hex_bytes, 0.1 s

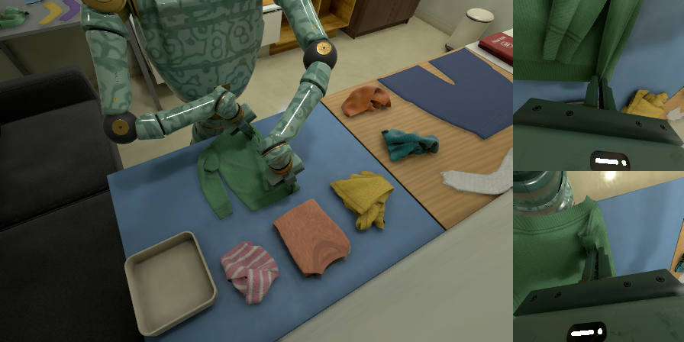R -7 708 656, 43 87 22, 78 -48 40, 3. L 126 712 425, 33 94 3, 83 -31 46, 5. Base. Camera 746, 2 83 56, 100 -2 0

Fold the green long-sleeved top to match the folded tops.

8057F580A7F17FF7FFFF58077F38157EF7F6803F02800800800
